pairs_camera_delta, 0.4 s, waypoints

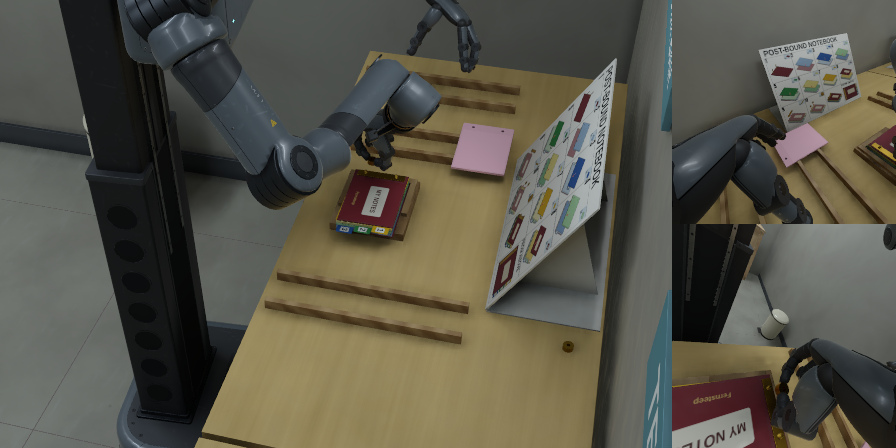R 71 -119 1943, 2 74 67, -53 -56 64, 6, tips 18 30 107, 25 58 109, 6 45 64, -14 43 57. L 207 -332 2042, -23 93 29, -90 -32 29, 96, tips 17 12 122, 29 -105 124, 6 -107 125, -18 -107 121. Base. Camera 1288, -2 -74 -67

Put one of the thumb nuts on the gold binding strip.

R: position x=-11 y=+10 z=+8 rotation rx=+0.0 ry=+0.0 rz=+0.0 grip=-6 thumb thumb_x=+2 thumb_y=+6 thumb_z=-2 index index_x=+0 index_y=-6 index_z=-4 middle middle_x=+0 middle_y=+0 middle_z=+0 ring ring_x=+0 ring_y=+0 ring_z=+0 | L: position x=+0 y=+0 z=+0 rotation rx=+0.0 ry=+0.1 rz=-0.1 thumb thumb_x=+0 thumb_y=+1 thumb_z=+0 index index_x=+0 index_y=+0 index_z=+0 middle middle_x=+0 middle_y=-1 middle_z=+0 ring ring_x=+0 ring_y=+1 ring_z=+0 | base forward=+0 left=+0 turn_left=+0.0
